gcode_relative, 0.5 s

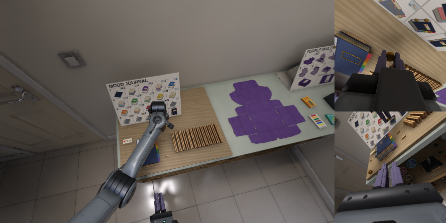R 173 46 870, 94 20 -26, 5 -87 -48, 13. L 548 42 902, 1 0 -100, 56 -83 0, 22. Base. Head 0 62. Camera 224 0 1688, 47 0 -88, 0 -100 0

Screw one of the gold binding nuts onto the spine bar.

T2 G91 G1 X-40.4 Y46.8 Z-0.3 A0.2 B0.0 C51.8 S16.0
